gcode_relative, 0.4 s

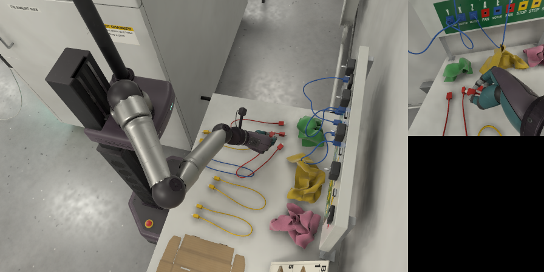R 513 165 63, 24 66 -71, 94 -34 0, 5, tips 16 33 124, 16 61 126, 6 44 68, -10 40 60, -21 39 54. Base. Camera 635 -531 1276, -27 45 -85, 94 30 -14

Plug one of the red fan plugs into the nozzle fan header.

G91 G1 X-4.2 Y-23.1 Z43.0 A1.0 B-1.0 C1.3 S0.0
M100 (middle) 0.1 0.1 -2.3
M100 (ring) 0.1 0.9 -1.7
M100 (little) -0.2 0.5 -1.2
